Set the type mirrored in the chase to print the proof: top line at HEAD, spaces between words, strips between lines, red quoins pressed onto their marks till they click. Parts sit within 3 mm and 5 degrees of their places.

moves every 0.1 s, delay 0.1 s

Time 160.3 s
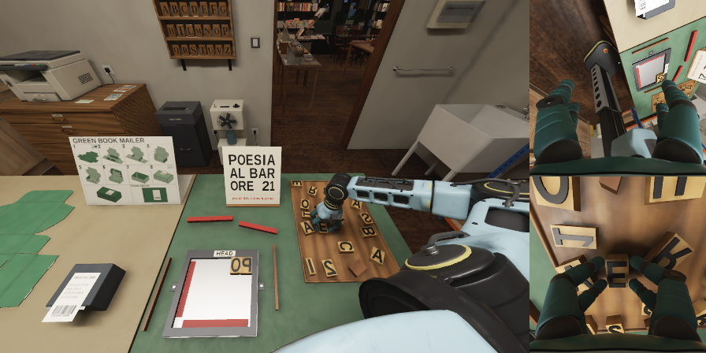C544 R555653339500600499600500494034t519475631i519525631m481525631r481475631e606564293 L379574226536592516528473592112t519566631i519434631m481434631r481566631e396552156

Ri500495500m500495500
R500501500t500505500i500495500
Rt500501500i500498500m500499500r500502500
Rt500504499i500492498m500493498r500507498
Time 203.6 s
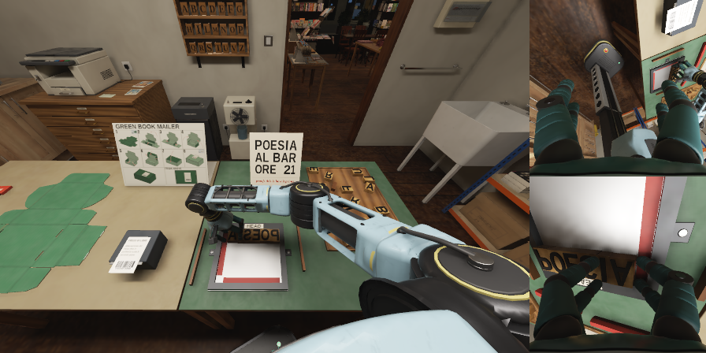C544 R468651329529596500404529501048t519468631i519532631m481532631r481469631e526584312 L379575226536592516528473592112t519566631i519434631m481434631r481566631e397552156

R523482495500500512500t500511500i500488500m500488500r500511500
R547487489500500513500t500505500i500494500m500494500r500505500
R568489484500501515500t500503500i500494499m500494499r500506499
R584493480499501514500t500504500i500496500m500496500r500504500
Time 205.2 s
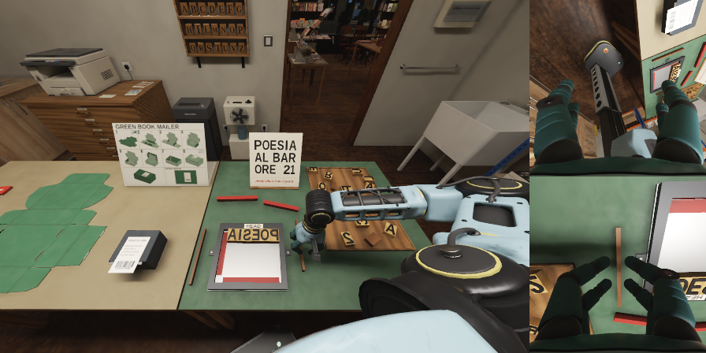C544 R531643313500600501400500501018t519483631i519517631m481517631r481483631e603565298 L379574226536592516528473592112t519566631i519434631m481434631r481566631e396552156

hold
R500512500
R499524500
R499529499
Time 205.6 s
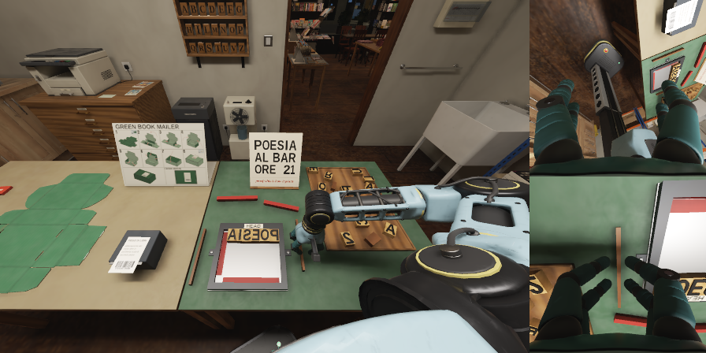C544 R531645314500600500400500501018t519483631i519517631m481517631r481483631e603566298 L379574226536592516528473592112t519566631i519434631m481434631r481566631e396552156

R500526499
R501520499500499500500
R501517499t500505500i500495500m500495500r500505500
R501513499
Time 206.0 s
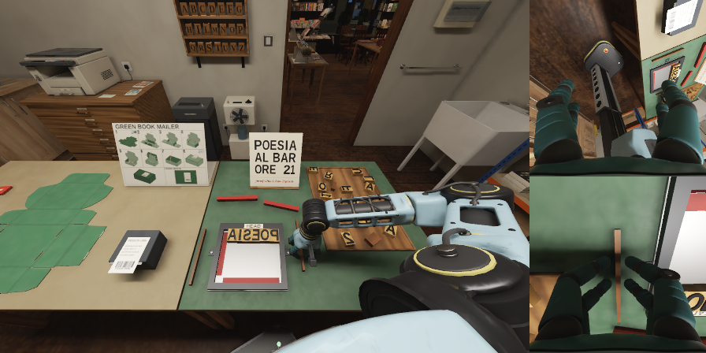C544 R531653313500600500400500501018t519483631i519517631m481517631r481483631e601570298 L379574226536592516528473592112t519566631i519434631m481434631r481566631e396552156

R501509499t500505500i500495500m500495500r500505500
Rt500504500i500495500m500495500r500505500
Rt500503499i500495498m500495498r500505498
Rt500502500i500497500m500498500r500502500
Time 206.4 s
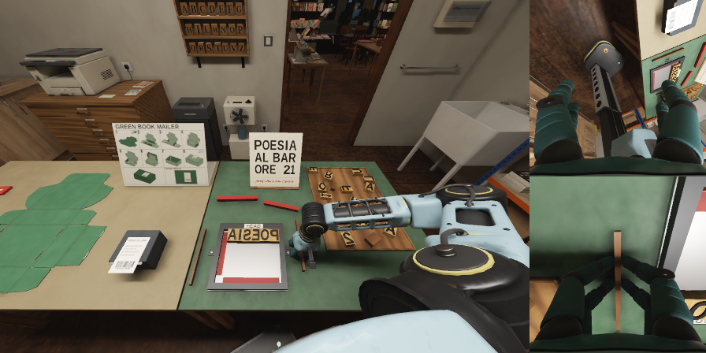C544 R531656313500600500400500500006t519489631i519511631m481511631r481489631e600572299 L379574226536592516528473592112t519566631i519434631m481434631r481566631e396552156

Rt500503499i500495498m500495498r500505498
R501500500t500507497i500490496m500490496r500510496
Rt500509495i500486493m500486493r500514493
R501497500t500509496
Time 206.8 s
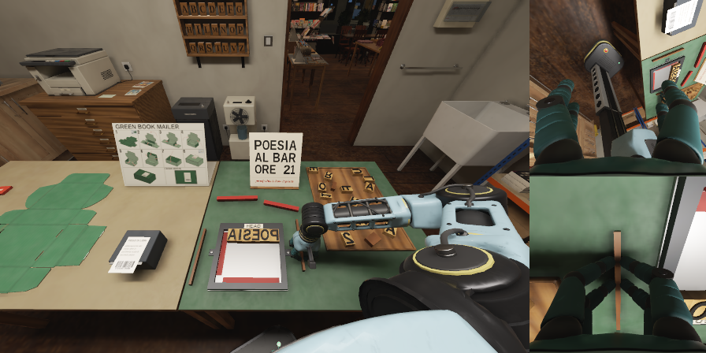C544 R531656313500600500400500500004t519490630i519510631m481510631r481490631e600572299 L379574226536592516528473592112t519566631i519434631m481434631r481566631e396552156

R500491499t500508497r500513494
R500483499i500487494m500487494
R500476499
R497475500500504500500
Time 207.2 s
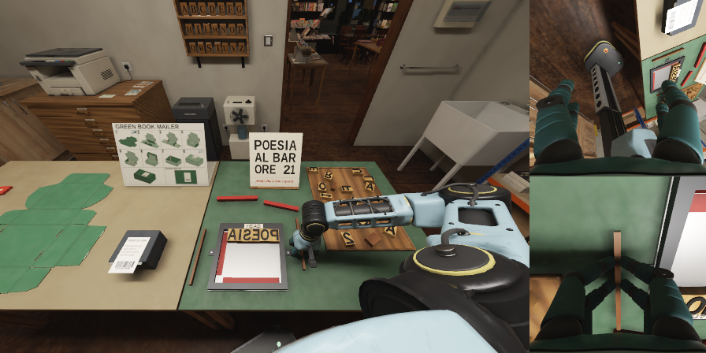C544 R531653313500600500400500500003t519490630i519510630m481510630r481491630e600571299 L379574226536592516528473592112t519566631i519434631m481434631r481566631e396552156

R489478500500509500500
R474482501500520500500e483510515
R454485502500533500500
R438488502500544500500
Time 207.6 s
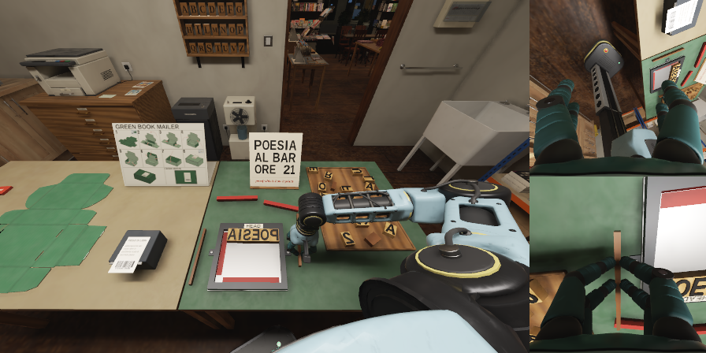C544 R526646314500600500401500514003t519491630i519510630m481510630r481491630e599570300 L379574226536592516528473592112t519566631i519434631m481434631r481566631e396552156

R429492503500550500500
R427497502500552500500
R427501502500552500500
R429505501501552501500
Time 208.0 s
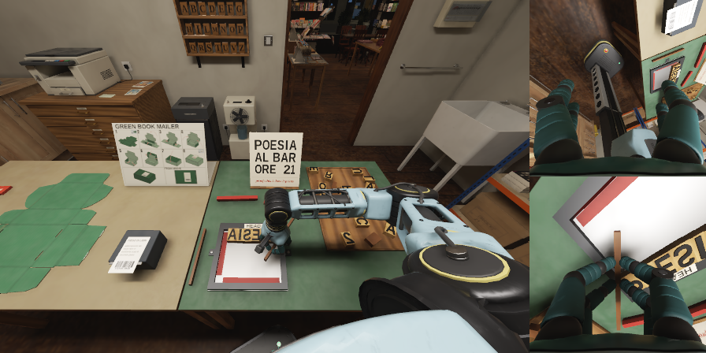C544 R503643315501600499424501565003t519491630i519510630m481510630r481491630e582582309 L379574226536592516528473592112t519566631i519434631m481434631r481566631e396552156

R431508501501550501500
R441509500501543501500
R456508500501532501500
R474506500501520501500e474506498
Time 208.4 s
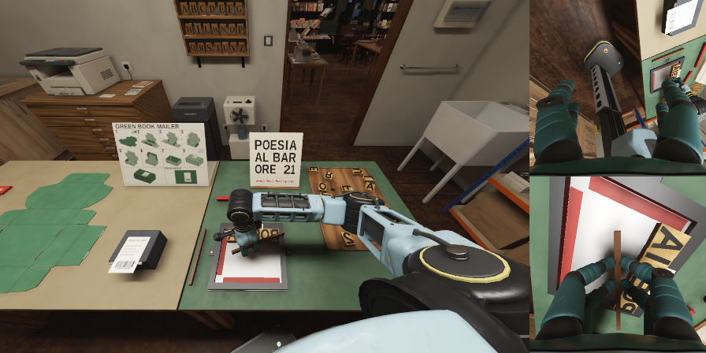C544 R481646315501600499468501595003t519491630i519510630m481510630r481491630e559593311 L379574226536592516528473592112t519566631i519434631m481434631r481566631e396552156

R488503500501510501500
hold
hold
hold
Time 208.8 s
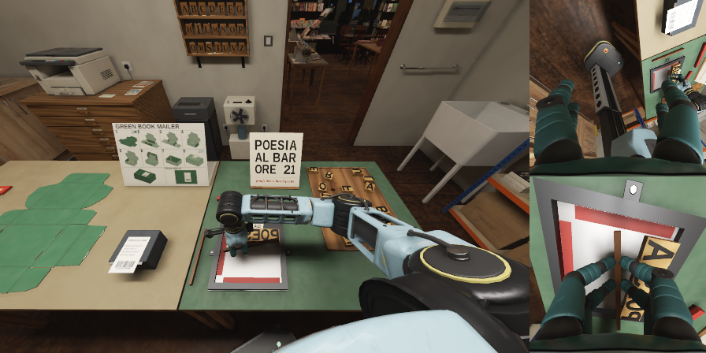C544 R476647315500600500481501598003t519491630i519510630m481510630r481491630e552594311 L379574226536592516528473592112t519566631i519434631m481434631r481566631e396552156

hold
R502508498
R502515496
R503519497
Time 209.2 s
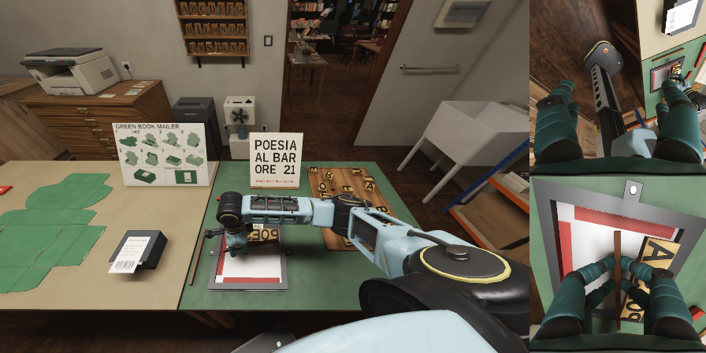C544 R476648315500600500481500598003t519491630i519510630m481510630r481491630e553594311 L379574226536592516528473592112t519566631i519434631m481434631r481566631e396552156

R503517499
R504514501
R505510503t500506497i500490496m500490496r500510496
Rt500502499i500497499m500497499r500503499
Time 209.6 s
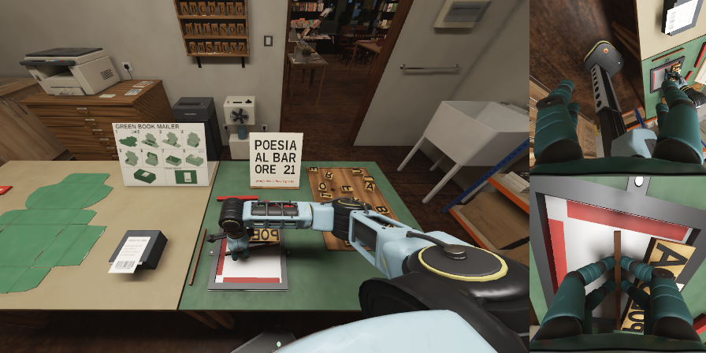C544 R477654315500600500481500598003t519491630i519510630m481510630r481491630e553596309 L379574226536592516528473592112t519566631i519434631m481434631r481566631e396552156

Rt500499500i500501500m500501500r500499500
Rt500497500i500503500m500503500r500497500
R502500500t500497500m500503500
hold
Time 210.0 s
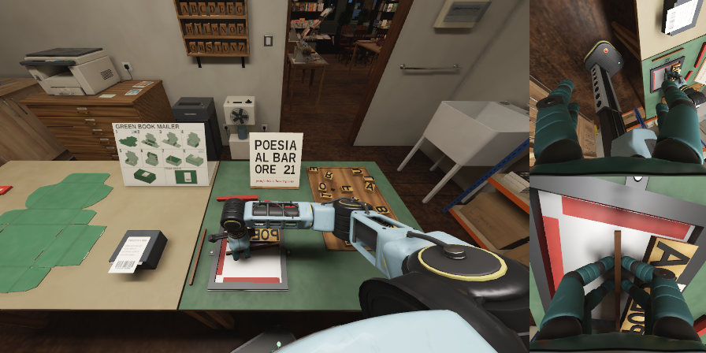C544 R477655316500600500481500598007t519488630i519512631m481512631r481488631e554596309 L379574226536592516528473592112t519566631i519434631m481434631r481566631e396552156

Ri500501500r500499500
Rt500499500i500502500m500501500r500498500
Rt500499500m500501500
Rm500501500
Rt500499500m500501500
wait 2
R501496500
R501491500
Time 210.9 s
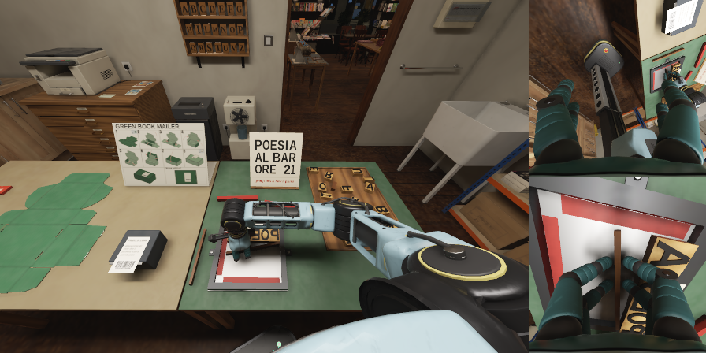C544 R477655316500600500481500598013t519485630i519515631m481514631r481486631e554596309 L379574226536592516528473592112t519566631i519434631m481434631r481566631e396552156

R501483500
R503477500t500493500i500507500m500507500r500493500
R511477501500498500500t500484500i500517500m500517500r500483500
R524480502500496500500
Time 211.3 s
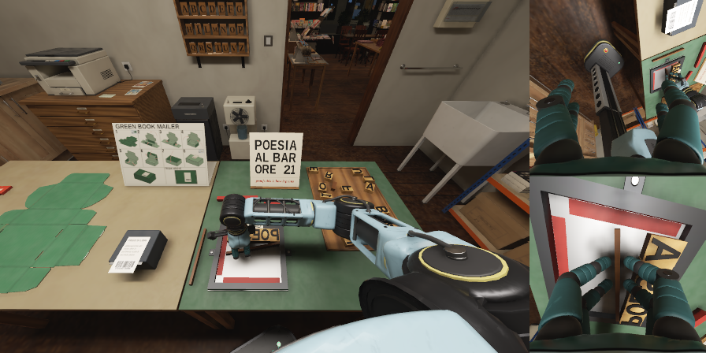C544 R478649316500600500480500598020t519482630i519518631m481517631r481483631e554595310 L379574226536592516528473592112t519566631i519434631m481434631r481566631e396552156

R547485505500493500500t500490500i500511500m500511500r500489500
R570487508500490500500
R585491511500488500500e580469491
R591495511500486500500e583460484
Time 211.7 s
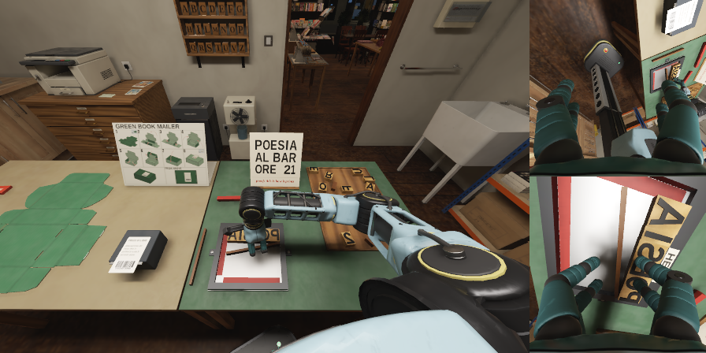C544 R493644318499600500472499596045t519469631i519531631m481531631r481469631e567591310 L379574226536592516528473592112t519566631i519434631m481434631r481566631e397552156

R592498511499486499500e579452477
R592500511499486499500
R592500511499486499500
R593500511500486499500
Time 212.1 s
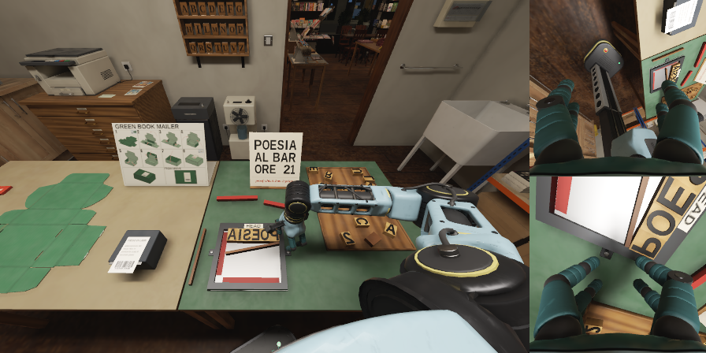C544 R523643322499600500457499590046t519469631i519531631m481531631r481469631e593577303 L379574226536592516528473592112t519566631i519434631m481434631r481566631e396552156

R593500511500486499500
R593499511500486499500
R592499511500486499500
R591499511500487500500
